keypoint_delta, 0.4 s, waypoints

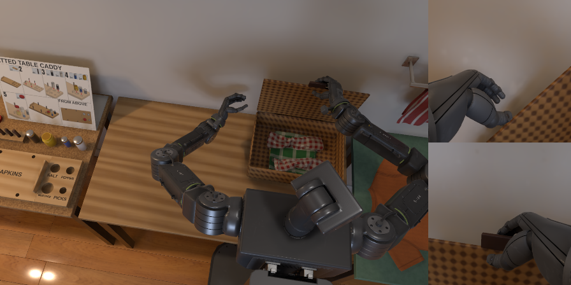R 371 1033 746, -49 66 57, 35 -45 82, 25, tips 13 20 105, 18 58 106, 4 58 106, -10 59 102, -23 60 92. L 129 1211 801, 98 -7 18, 19 21 -96, 23, tips 13 -21 105, 18 -57 105, 3 -57 106, -11 -57 102, -23 -59 92. Base. Camera 1420, 1 89 45, 100 -1 0

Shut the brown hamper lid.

R497512460498495503493490502t500500500i500500500m500500500r500501500l500501500 L476501479498492511497491501t500500500i500500500m500500500r500500500l500500500
